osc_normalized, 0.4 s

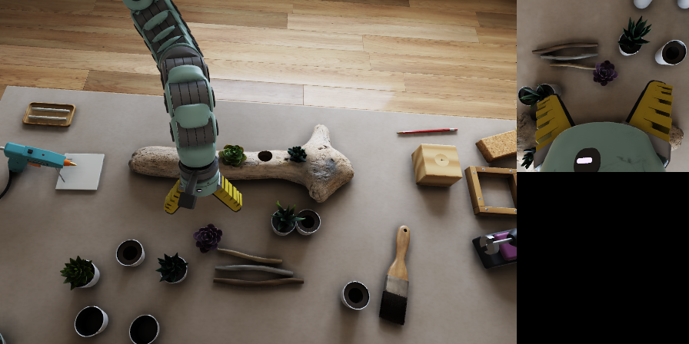R 517 466 151, 26 33 -91, 78 -63 -1, 87. Camera 613 692 812, -31 -29 -90, -74 67 4

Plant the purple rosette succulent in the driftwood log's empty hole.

[0.001, -0.002, -0.236, 0.000, 0.000, 0.000, -1.00]
